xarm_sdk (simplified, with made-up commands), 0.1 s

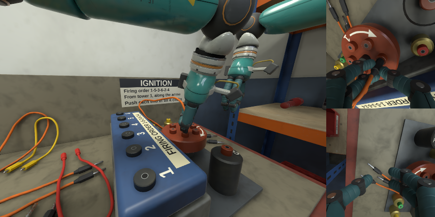R 537 -264 994, -4 11 -99, -55 82 12, 26, tips 0 -22 145, 12 21 147, -12 21 147. L 476 -87 960, 39 11 -91, -85 42 -32, 1, tips 0 6 142, 12 -17 146, -12 -8 145. Base. Head -4 13. Camera 201 -7 1072, 97 -7 -23, -7 -100 0
right.set_servo_cartesian([537.1, -264.2, 993.6, 173.2, 1.6, -146.3])
right.set_gripper_position(175)
right.move_thumb(0.0, -22.2, 145.2)
right.move_index(11.5, 21.0, 146.9)
right.move_middle(-11.5, 20.7, 146.5)
left.set_servo_cartesian([475.9, -87.5, 959.9, -160.9, 14.8, -111.3])
left.set_gripper_position(5)
left.move_thumb(0.0, 5.5, 141.8)
left.move_index(11.5, -16.6, 145.7)
left.move_middle(-11.5, -8.1, 144.7)
base.move(0.0, 0.0, 0.0)
head.move(-4.3, 13.4)

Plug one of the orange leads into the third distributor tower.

right.set_servo_cartesian([542.2, -258.7, 992.6, 173.0, 0.2, -160.6])
right.set_gripper_position(174)
right.move_thumb(0.0, -22.1, 145.2)
right.move_index(11.5, 21.5, 147.0)
right.move_middle(-11.5, 20.7, 146.0)
left.set_servo_cartesian([475.4, -87.4, 963.9, -160.9, 14.9, -111.3])
left.set_gripper_position(173)
left.move_thumb(0.0, 23.8, 145.8)
left.move_index(11.5, -22.1, 146.6)
left.move_middle(-11.5, -22.6, 146.6)
